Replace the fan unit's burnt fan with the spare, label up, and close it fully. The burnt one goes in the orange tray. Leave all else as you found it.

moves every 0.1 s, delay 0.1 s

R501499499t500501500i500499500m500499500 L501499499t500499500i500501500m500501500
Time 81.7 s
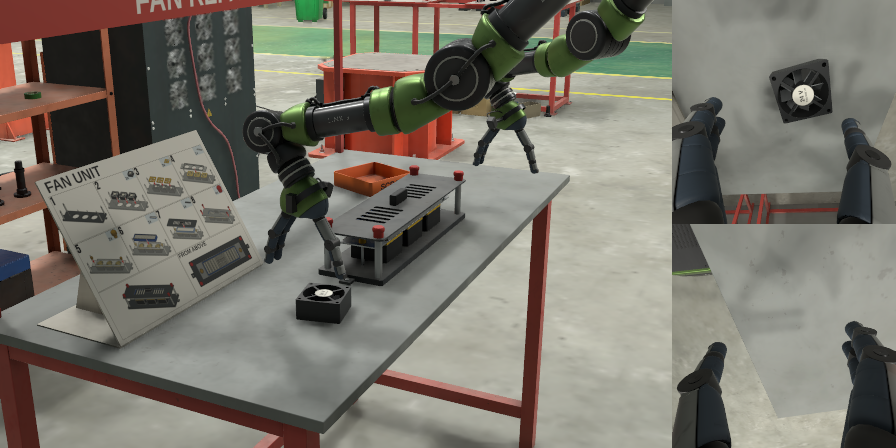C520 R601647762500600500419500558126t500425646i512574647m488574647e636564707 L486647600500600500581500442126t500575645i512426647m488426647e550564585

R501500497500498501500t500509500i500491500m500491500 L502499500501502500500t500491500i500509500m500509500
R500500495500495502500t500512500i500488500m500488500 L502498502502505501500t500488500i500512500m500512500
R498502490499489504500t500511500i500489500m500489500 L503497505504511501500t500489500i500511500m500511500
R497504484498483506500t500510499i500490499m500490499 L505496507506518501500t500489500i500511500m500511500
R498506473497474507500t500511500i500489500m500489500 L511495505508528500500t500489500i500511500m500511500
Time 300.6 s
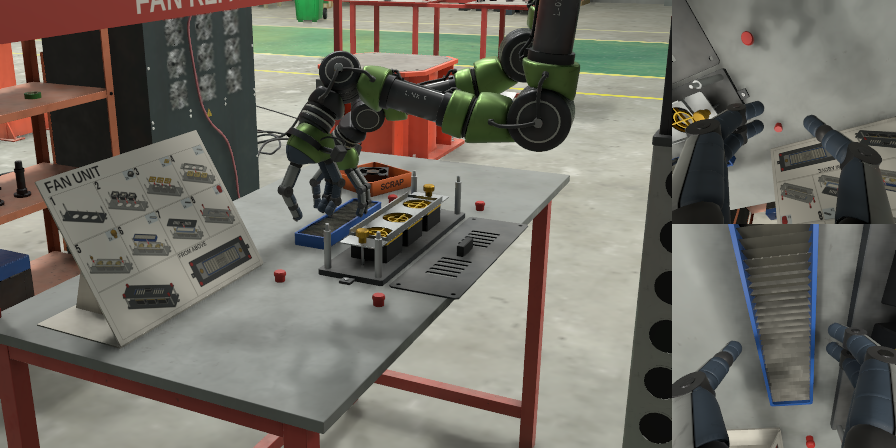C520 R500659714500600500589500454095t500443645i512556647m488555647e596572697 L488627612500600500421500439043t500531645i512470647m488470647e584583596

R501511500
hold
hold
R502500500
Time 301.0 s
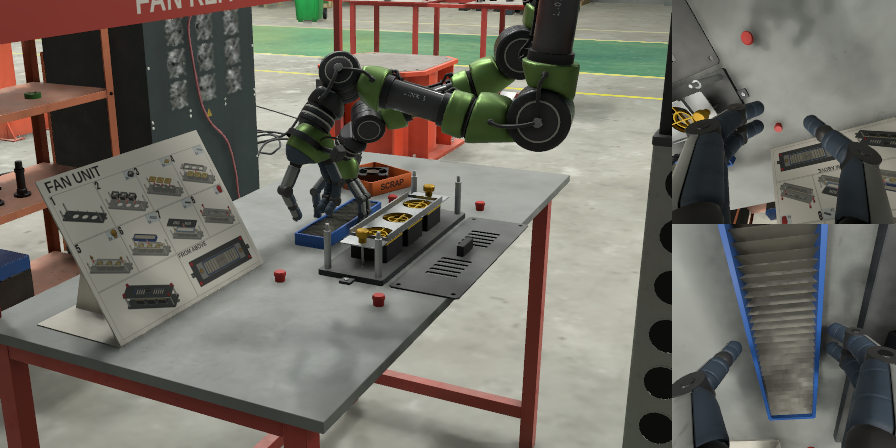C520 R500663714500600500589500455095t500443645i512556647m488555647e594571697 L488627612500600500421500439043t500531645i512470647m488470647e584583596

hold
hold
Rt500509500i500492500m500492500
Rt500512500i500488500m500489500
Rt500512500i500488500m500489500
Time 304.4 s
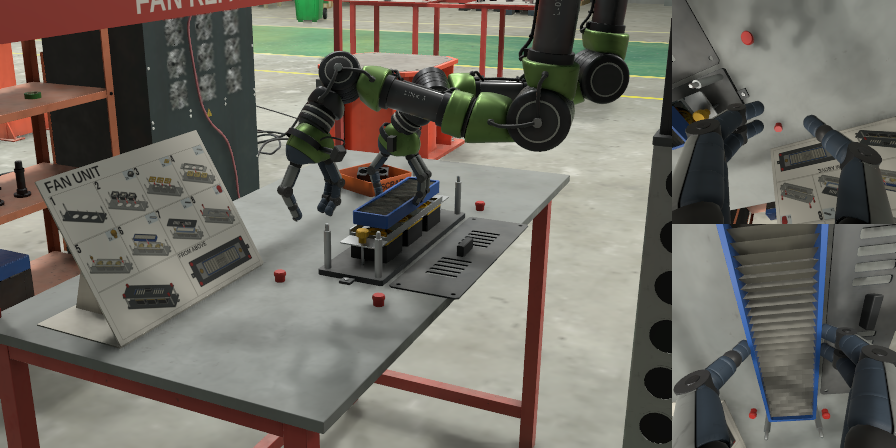C520 R531643687500600500589500455072t500456645i512545646m488545647e632583691 L488627612500600500421500439043t500531645i512470647m488470647e584583596

hold
R501499500
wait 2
R501503500
R501506500
R501509500
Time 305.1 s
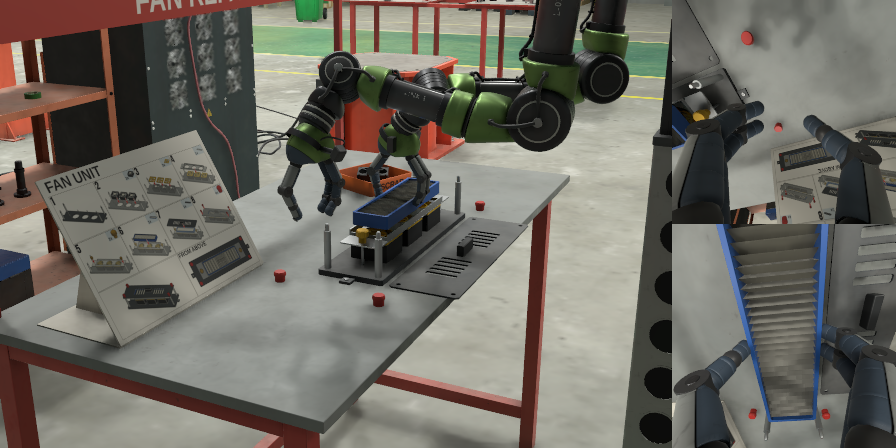C520 R531644687500600500589500455072t500456645i512545646m488545647e632583691 L488627612500600500421500439043t500531645i512470647m488470647e584583596

R501509500
R501510500
R501509500
R501506500
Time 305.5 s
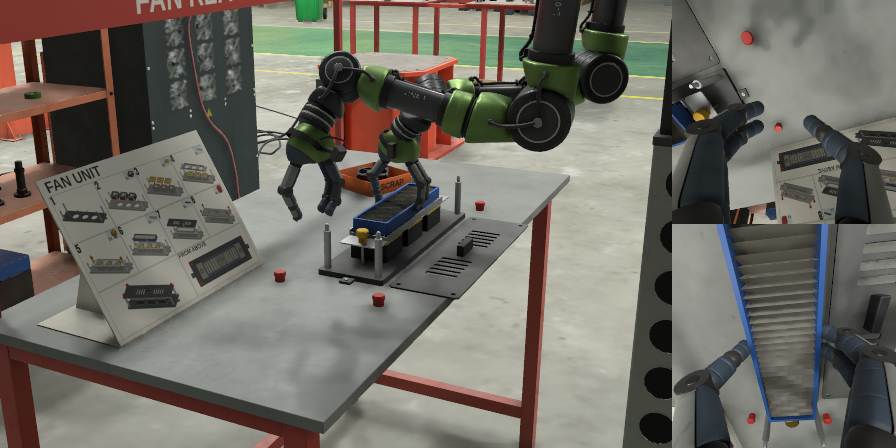C520 R531647687500600500589500455072t500456645i512545646m488545647e632583691 L488627612500600500421500439043t500531645i512470647m488470647e584583596

hold
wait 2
Rt500507500i500494500m500494500
Rt500501500i500500501m500500501
R501498500t500499500i500502500m500502500
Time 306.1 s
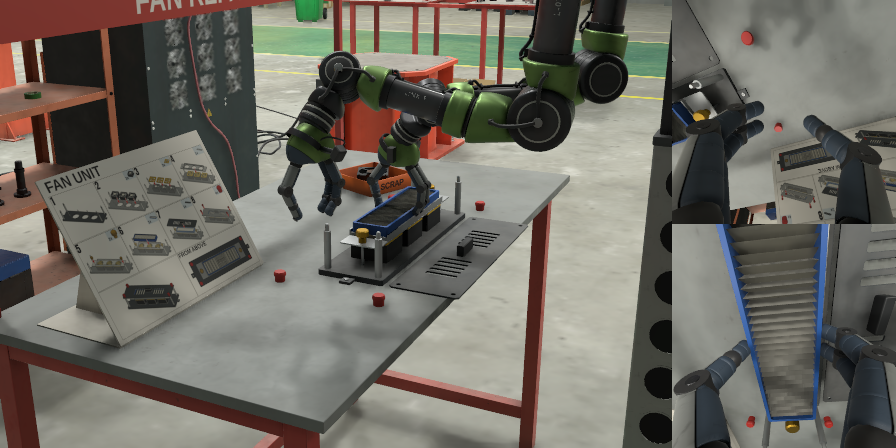C520 R531649687500600500589500455073t500455645i512545646m488545647e632583691 L488627612500600500421500439043t500531645i512470647m488470647e584583596

R501497500t500497500i500503500m500503500
R501491500t500496500i500503500m500503500
R501483500t500491500i500507500m500507500
R501479500t500490500i500508500m500508500
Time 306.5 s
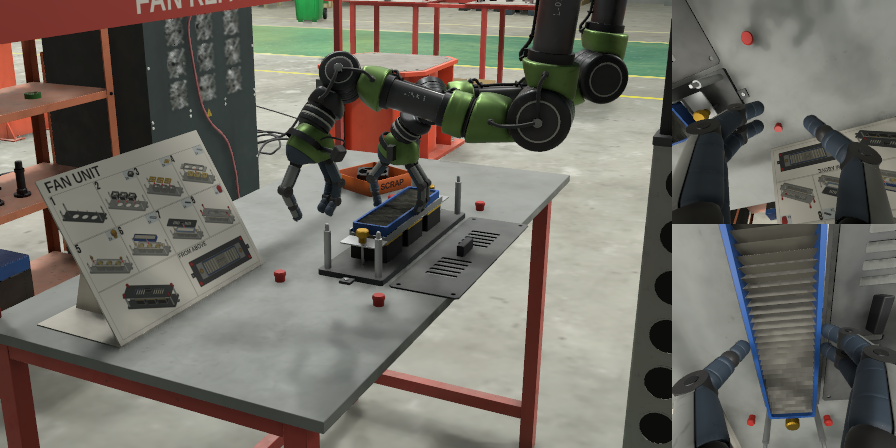C520 R531647687500600500589500455079t500452645i512548647m488548647e632583691 L488627612500600500421500439043t500531645i512470647m488470647e584583596

R501480500
R502487500
hold
hold
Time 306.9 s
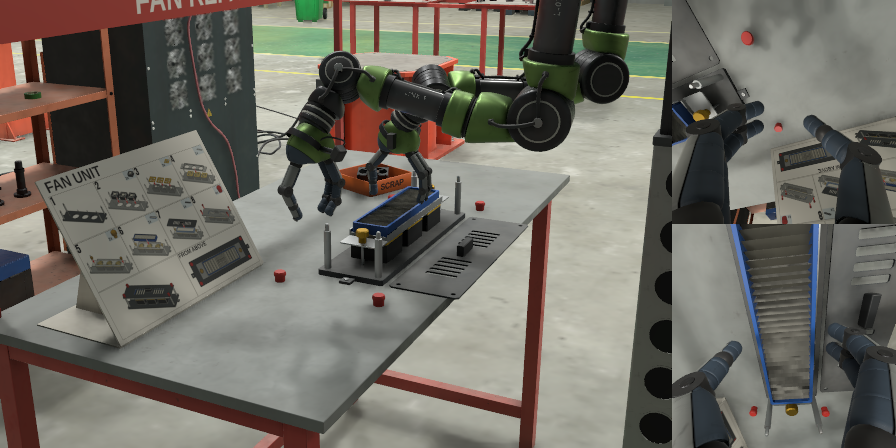C520 R531642687500600500589500455095t500443645i512555647m488555647e632583691 L488627612500600500421500439043t500531645i512470647m488470647e584583596

hold
hold
R507495497t500509501i500492500m500493500
R515492492t500513501i500489500m500489500
R532492483t500512500i500489500m500489500
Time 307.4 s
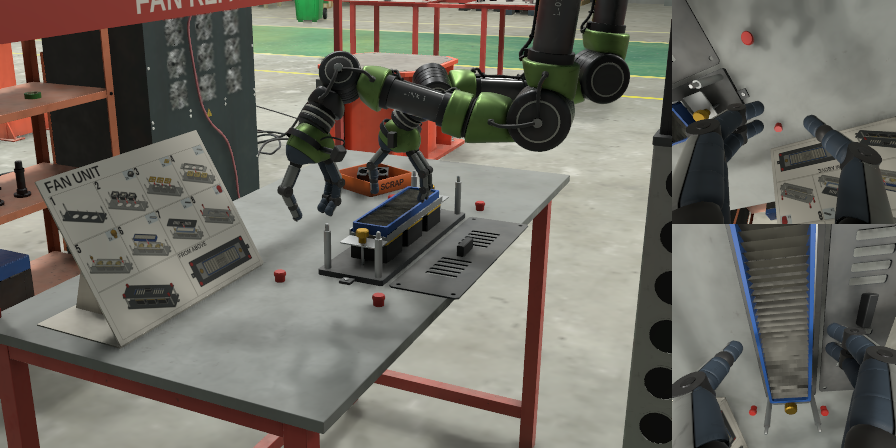C520 R532641686500600500589500455089t500447646i512552647m488553647e633583691 L488627612500600500421500439043t500531645i512470647m488470647e584583596

R548496475t500511500i500488500m500489500
R561498469t500511500i500488500m500489500
R566502467t500512500i500488500m500488500
R563512469t500512500i500488500m500488500
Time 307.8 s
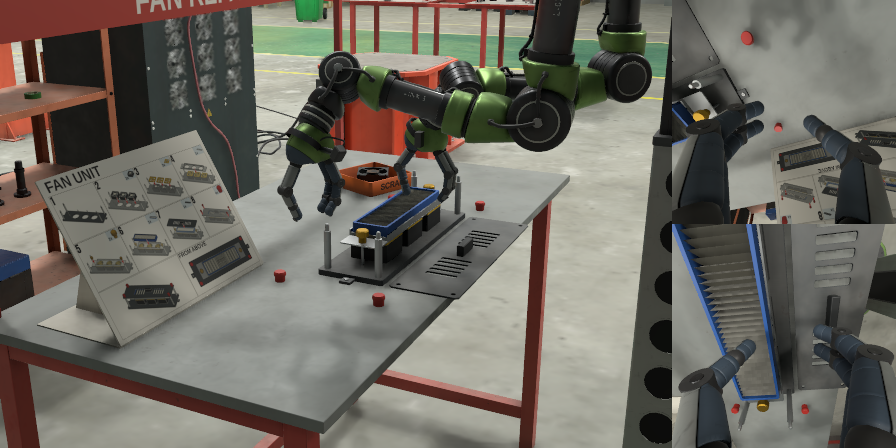C520 R550639677499600500589501455057t500463646i512536647m488537647e648583695 L488627612500600500421500439043t500531645i512470647m488470647e584583596

R554524474t500502500i500498500m500499500
R536535482t500506498i500495499m500495499
R520540490t500501500i500499500m500498500
R509534496t500507499i500495499m500494499
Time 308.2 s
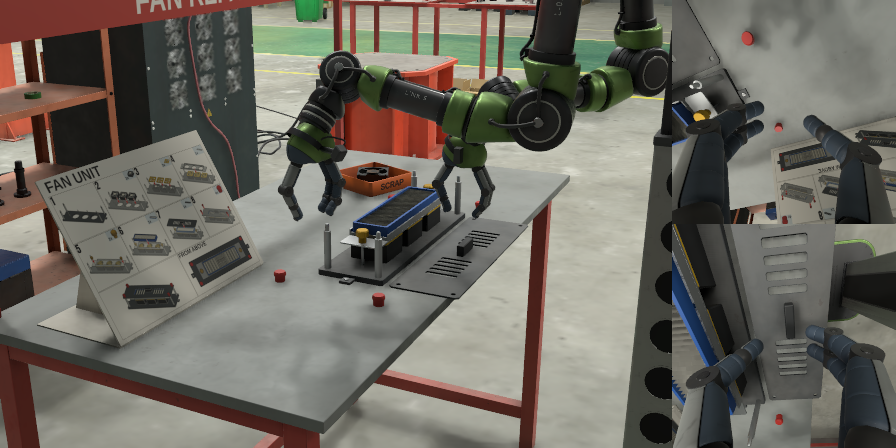C520 R563647670499600500589501455045t500469645i512531646m488532647e656581700 L488627612500600500421500439043t500531645i512470647m488470647e584583596

R503524498t500502500i500497500m500497500
R502513499t500503500m500497500
R501507499t500507498i500494499m500494499
Rt500501500i500499500m500499500
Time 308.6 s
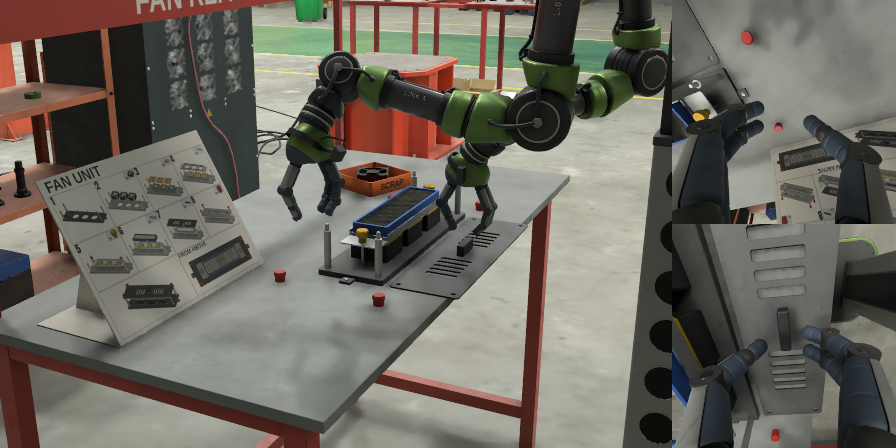C520 R564655670500600500589500455038t500473645i512528646m488528646e655581701 L488627612500600500421500439043t500531645i512470647m488470647e584583596

R501501500t500498500
hold
Rt500497501
R501500500
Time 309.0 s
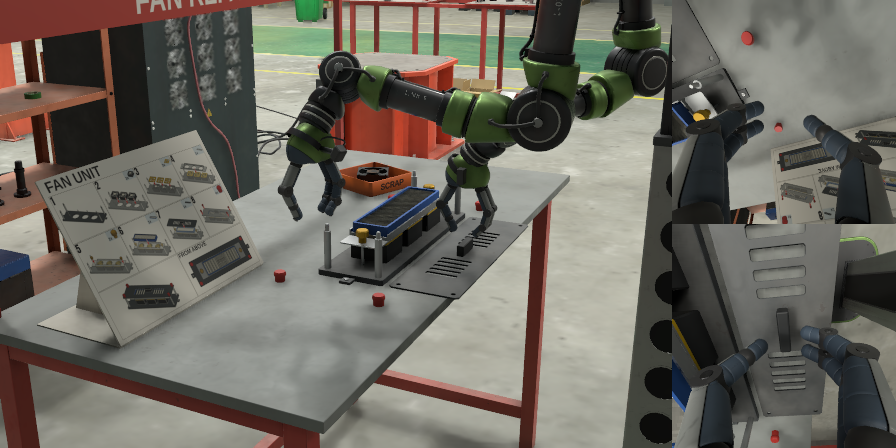C520 R564656670500600500589500455037t500473645i512526646m488527646e655582701 L488627612500600500421500439043t500531645i512470647m488470647e584583596

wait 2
R501505500
R501511500
R501518499
R501521499
